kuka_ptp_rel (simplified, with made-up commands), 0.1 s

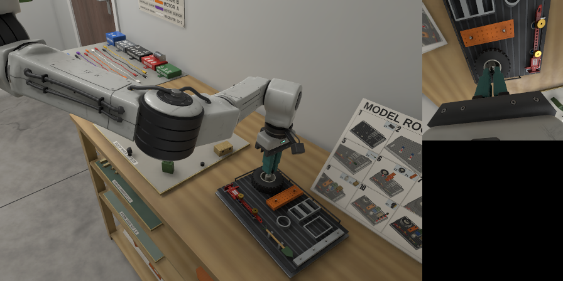R joints 70 81 -102 88 81 -78 -61, 823 -321 89, 0 0 -100, -99 15 0, 11. Torso joints 470. Base. Camera 270 -661 649, 55 58 -60, 74 -67 3

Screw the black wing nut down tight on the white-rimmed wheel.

PTP_REL {A1 -0.05, A2 -0.18, A3 -0.10, A4 -0.14, A5 -0.16, A6 0.12, A7 -0.04}
GRIP(5.8)
